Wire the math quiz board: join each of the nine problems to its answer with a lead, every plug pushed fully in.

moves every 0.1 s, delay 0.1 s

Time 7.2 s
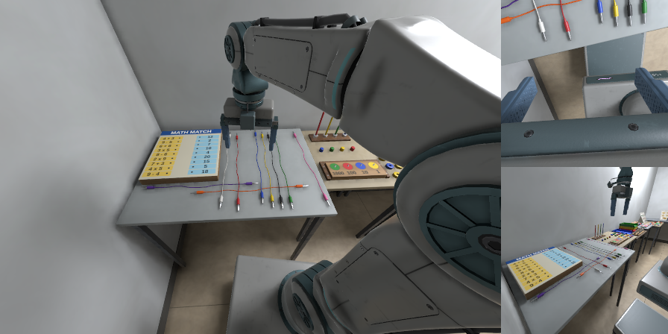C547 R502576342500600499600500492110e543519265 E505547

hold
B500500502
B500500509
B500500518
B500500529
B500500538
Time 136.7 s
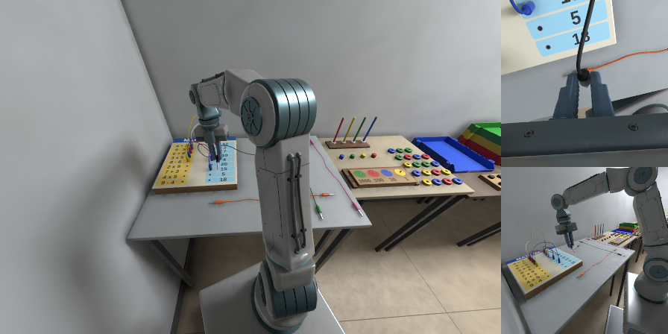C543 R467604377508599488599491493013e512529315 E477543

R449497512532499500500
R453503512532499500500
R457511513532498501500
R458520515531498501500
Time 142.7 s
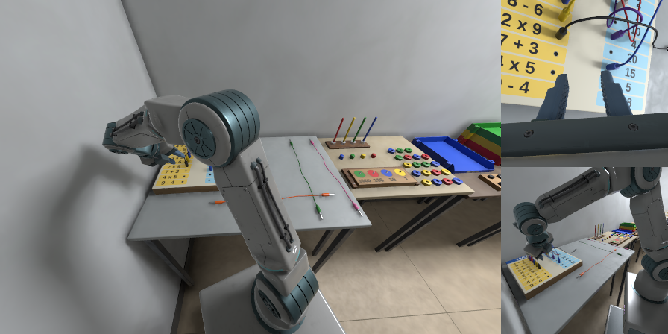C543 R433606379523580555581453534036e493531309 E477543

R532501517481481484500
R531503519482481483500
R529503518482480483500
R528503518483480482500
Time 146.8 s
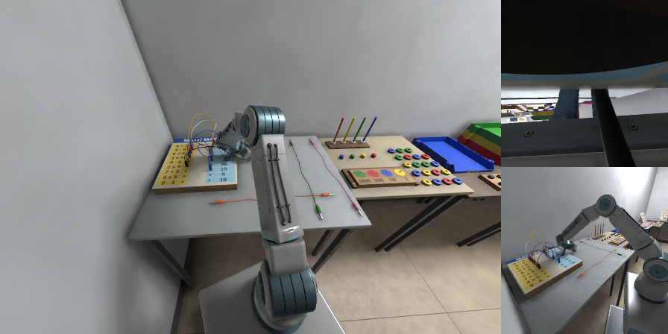C543 R513644427568567531458500591013e510553348 E477543

hold
hold
R500493500
R500485500
R499471499499500502500
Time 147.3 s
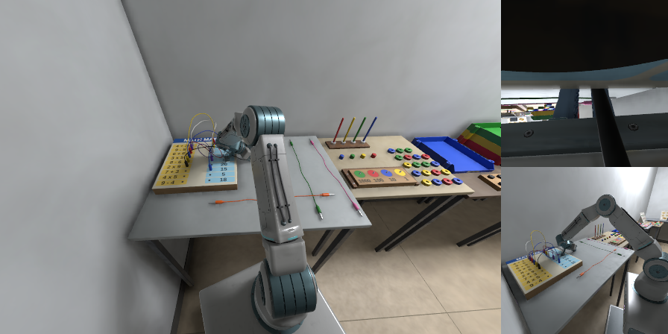C543 R513643427568567531458500591013e510553347 E477543

R495462495498501505500
R484458484497504512500
R472463472495506520500
R463473464494506526500
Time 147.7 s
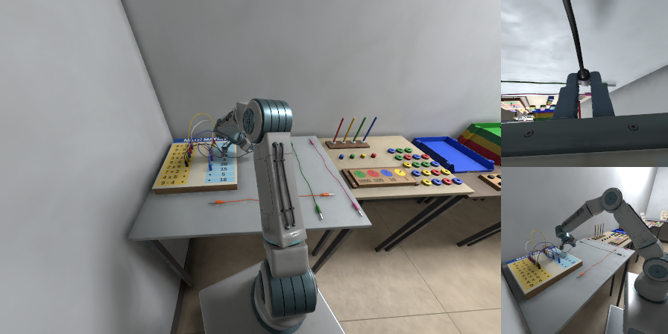C543 R510629424563573528460499592013e513545341 E477543

R461483461493507529500
R461490460493507531500
R463491461493506532500
R467491463493505532500
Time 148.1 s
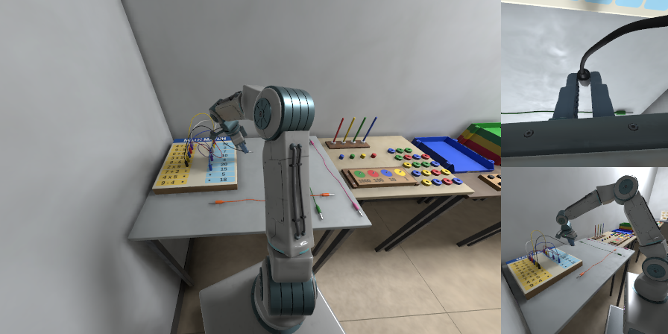C543 R494620408532593516470494595013e520536329 E477543

R471492465492505532500e525488476
R474493467491505532500
R476494469491505532500
R477495470491505532500
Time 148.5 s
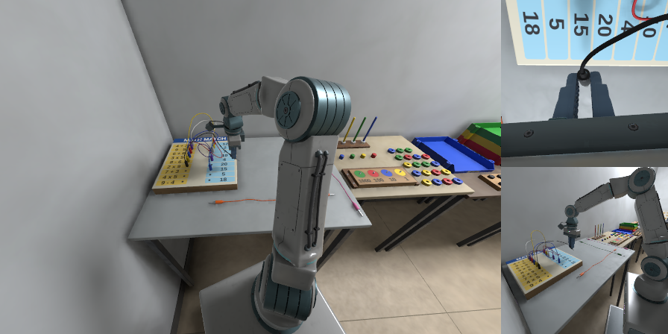C543 R482617394489599505480493598013e529530318 E477543

R477498471492504531500
R472502472493504529500
R467507475494504526500
R467511482495503518500
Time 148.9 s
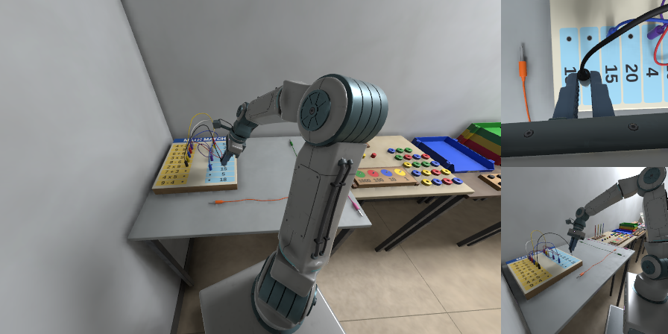C543 R472615382448586496488497599013e537528313 E477543

R470512489497502510500
R475511494
R483509497
R492505499
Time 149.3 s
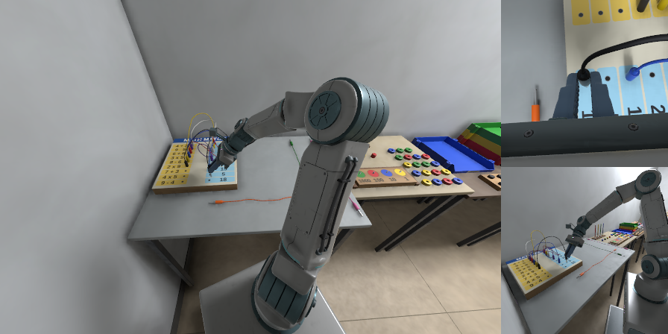C543 R459620376434575494492500600013e541531317 E477543

hold
hold
hold
hold
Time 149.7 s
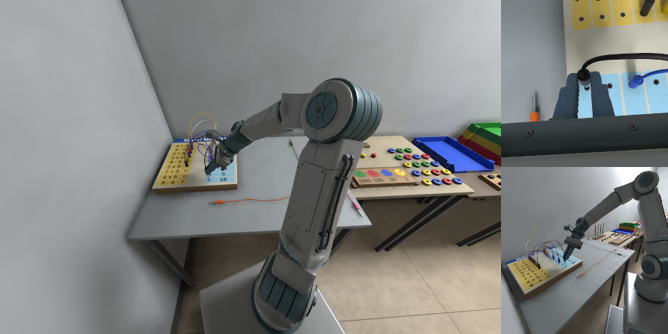C543 R457621376434575494492500600013e540531319 E477543

hold
hold
hold
R501501500
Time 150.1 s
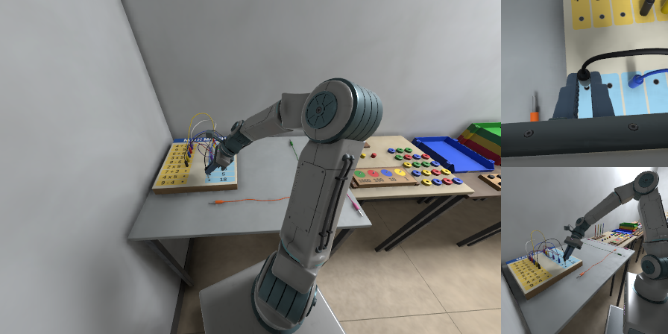C543 R457621376434575494492500600013e540531319 E477543

R501504501
R500507500499500501500
R500510500
R500511500
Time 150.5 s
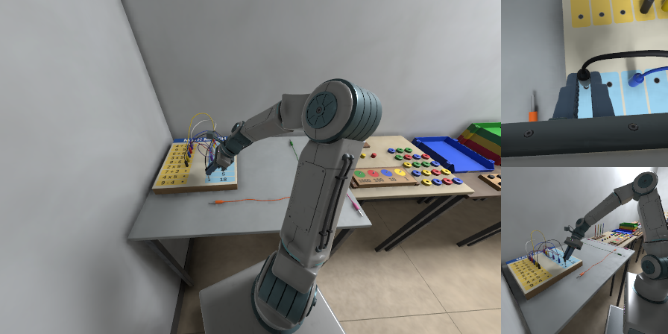C543 R457623376434575494492501600013e541532320 E477543

R500511500
R500511500
R500512500
R500513500
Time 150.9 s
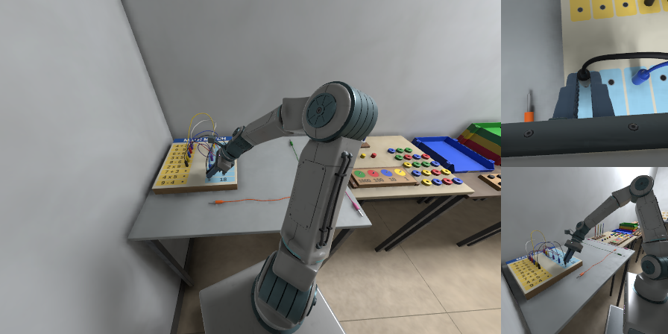C543 R457627376433574493492501600013e542534323 E477543

R500513500
R500514500
R500515500
R500513500
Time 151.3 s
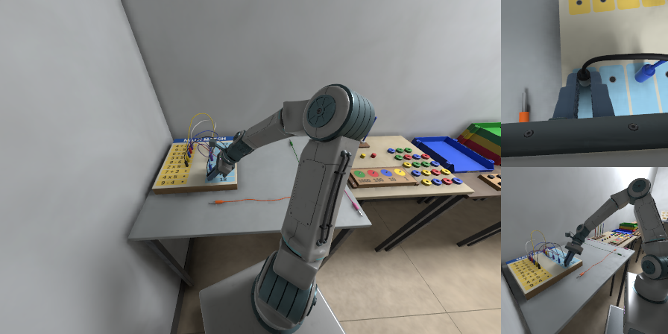C543 R457631376433574494492501600013e544536327 E477543

R500512500
hold
hold
R500511500
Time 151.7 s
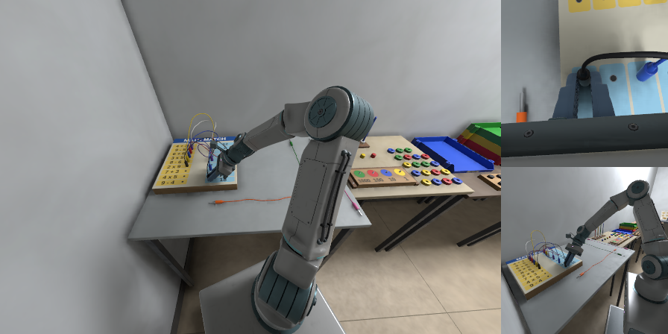C543 R457632376432573494491501600013e545537328 E477543

hold
R500510500
R500505500
R500500500
R500499500
R500498500500500499510
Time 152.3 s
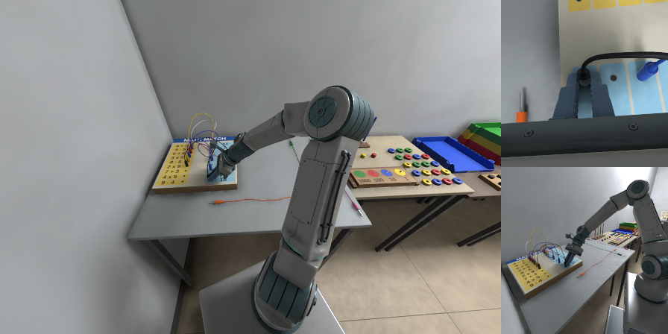C543 R458632376433574493491501600013e545537327 E477543

hold
hold
hold
hold
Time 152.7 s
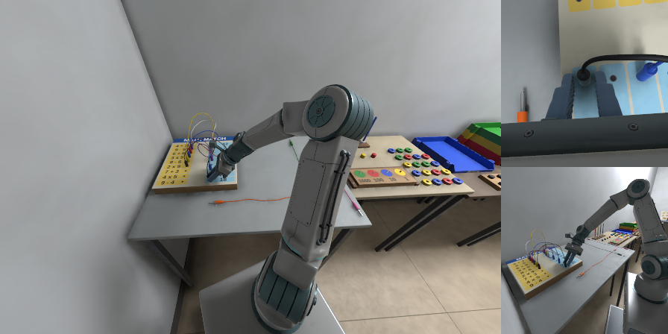C543 R458632376433574493491501600023e544536327 E477543

hold
R504495500500500500513
R510489501499500499500
R519479501497500499500
R524473502493501497500
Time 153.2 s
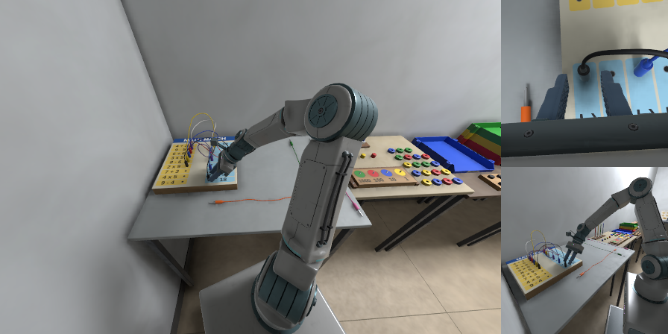C543 R460629376434575493491502600036e544535325 E477543

R523474501486506492500
R518480500480511486500
R512485499478514483500
R511487499478515481500
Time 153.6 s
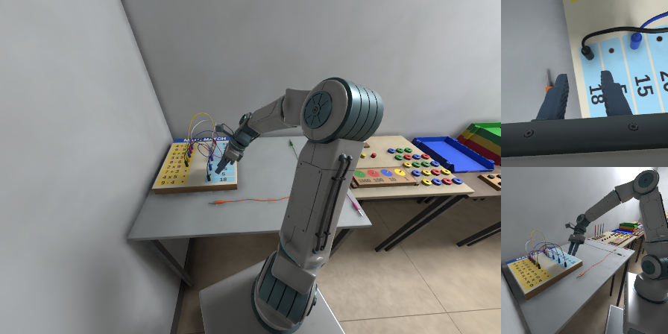C543 R469619376443581483504524597036e540531318 E477543

R510488499478517482500
R509489499478519484500
R509489498477520487500
R510489497477521489500
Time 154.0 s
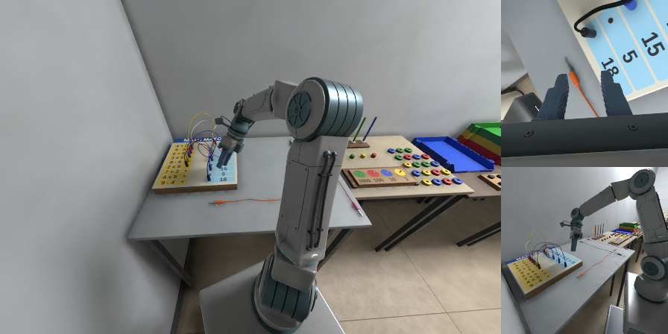C543 R473614376458585469535547581036e533531320 E477543

R511488496477522490500
R511489494477522490500
R510495491478522491500
R508501488479523491500
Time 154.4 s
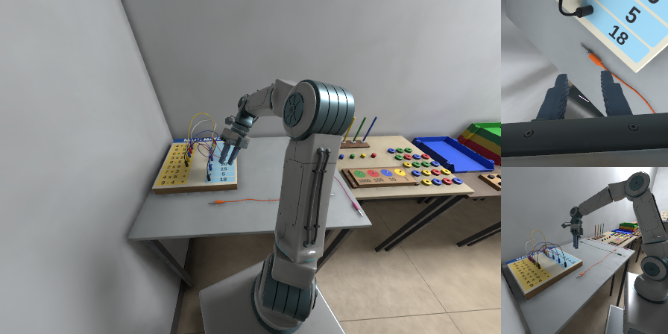C543 R478609374458579455564561547036e532533324 E477543

R504505485480523490500
R499508486480523489500
R496511488480523490500
R495511489479524490500
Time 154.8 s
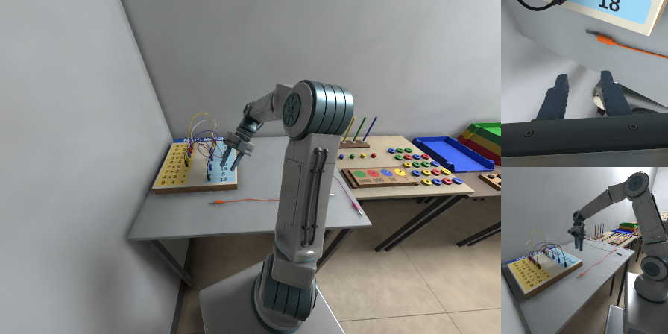C543 R479611368453571448582557505036e532533324 E477543

R495511491480524491500
R495510492481525492500e504500500
R495510492484527493500
R496510492486528492500
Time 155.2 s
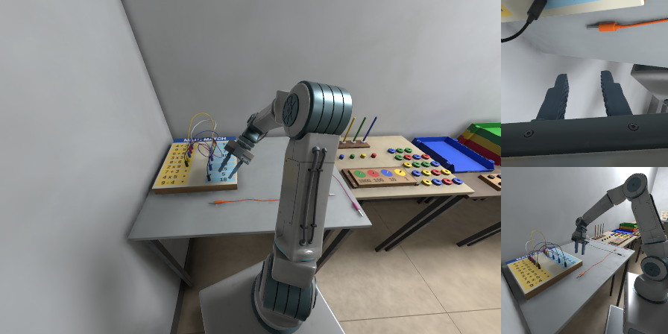C543 R477616365443562447582542460036e532533325 E477543

R495510492489529491500
R495510494490530491500
R496510494491530492500
R496510493491530492500
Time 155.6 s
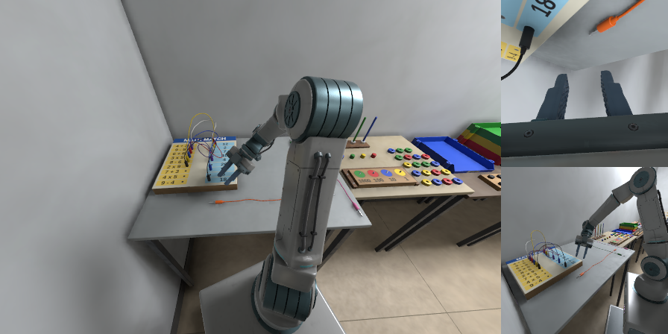C543 R474620362431563464561523424036e531529318 E477543

R496511493491530493500
R495512492490530495500
R495516490491527496500
R495518488492522497500
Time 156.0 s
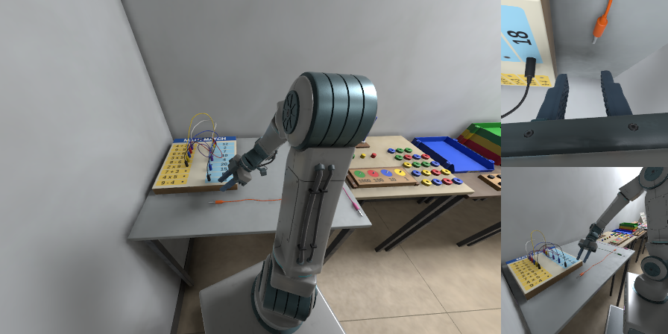C543 R473625359426566486524506403036e529525307 E477543

R495517487495513499500
R496514490498505500500
R498508494
hold
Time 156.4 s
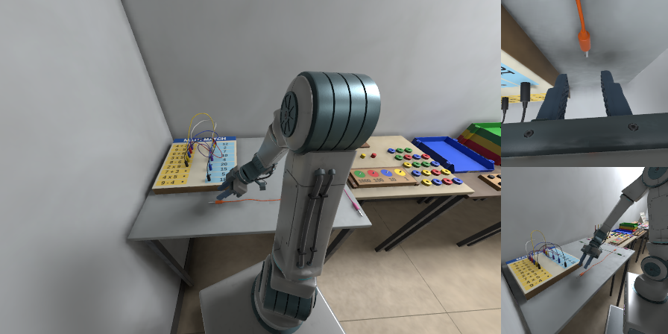C543 R471632354426566494508500400036e527524304 E477543

hold
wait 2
R500500500500500500490
hold
hold
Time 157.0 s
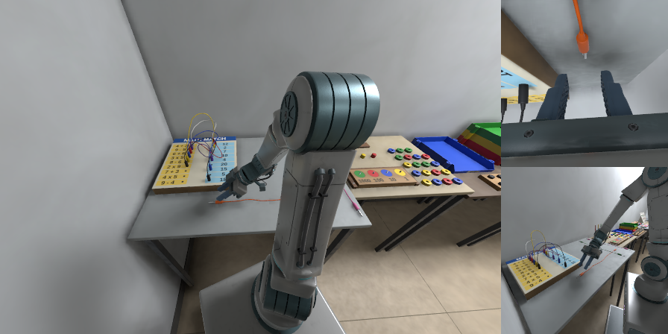C543 R471632354426567494509500400034e527524304 E477543

hold
hold
R498502500
R497506499500499500500
R497513499
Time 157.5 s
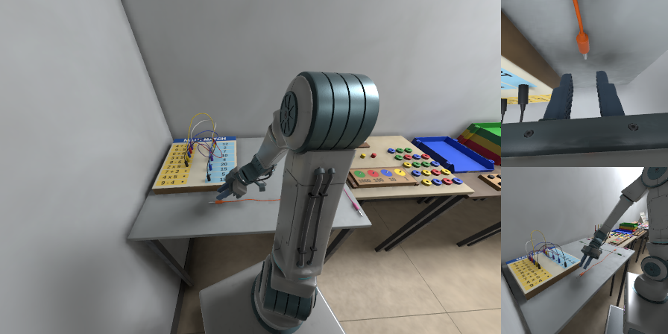C543 R470633354426567494509500400026e527524305 E477543

R498519499
R499520500
R499518500
R500513500
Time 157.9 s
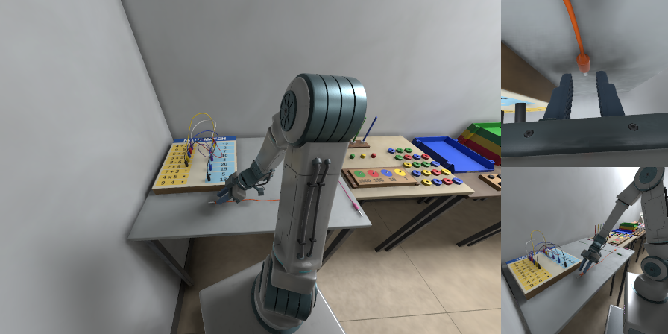C543 R470640354426567493509500400026e528527311 E477543

R500509499
hold
R500502500
hold
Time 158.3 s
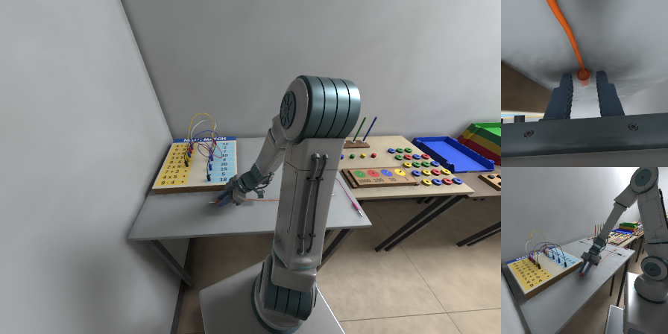C543 R470643353426567493509500400026e529529316 E477543

R500500500500499500474
hold
hold
hold
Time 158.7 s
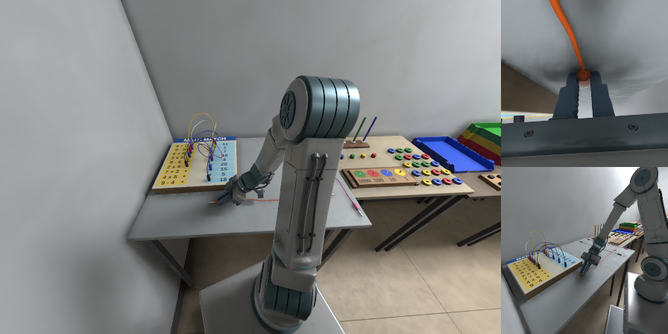C543 R470643353426567492510500401013e529529316 E477543

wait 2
R499494501
R498486502500500499500
R497475503502498497500
R496467505505495495500
R495462508509489490500
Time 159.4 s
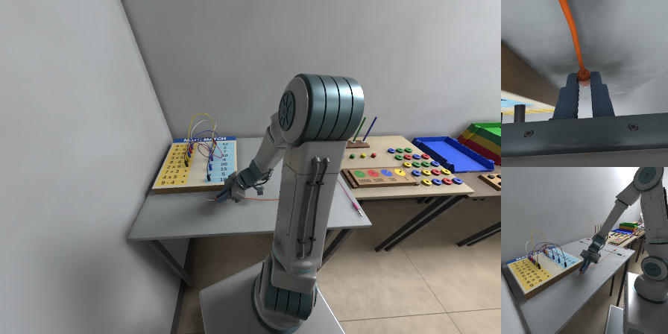C543 R469638354427568492511501401013e528526310 E477543

R493462511512484486500
R491463513515482483500
R489466513517482483500
R487467514518482483500
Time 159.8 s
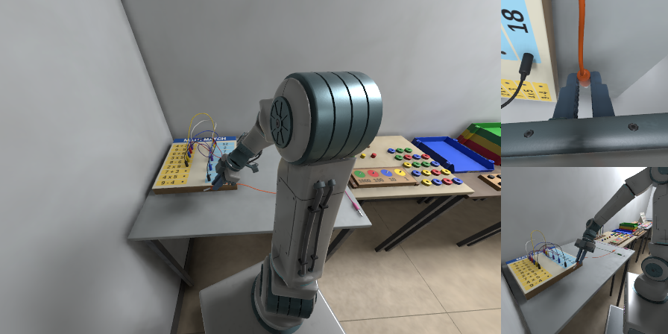C543 R466623358442581491532513406013e523522296 E477543

R485469517518482483500
R482473520519482483500
R479477521519482483500
R475483521519483483500
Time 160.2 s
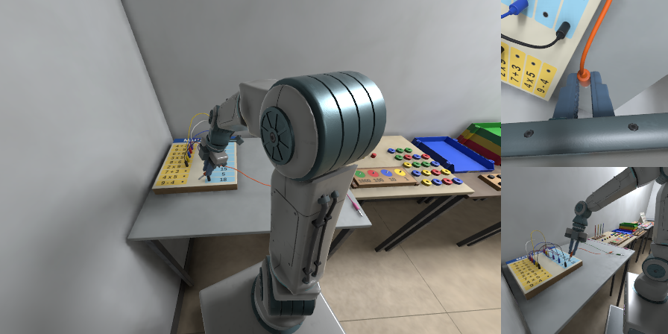C543 R460610365465594503559524423013e520522292 E477543

R473489521518483482500
R471495519518483482500
R471500517518483482500
R471505513518483482500
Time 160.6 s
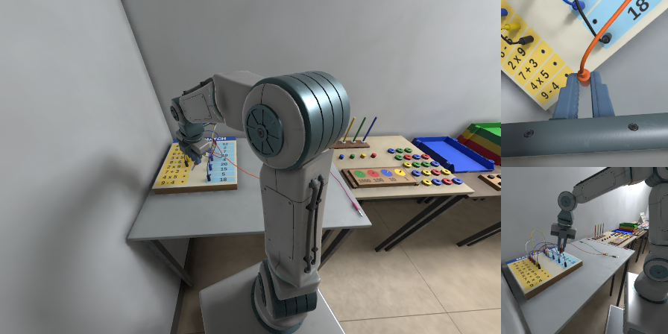C543 R449605373486597522582524448013e515523299 E477543

R472508511519482482500e480508518
R474511509520483483500
R476514509521484485500
R475520512520486487500
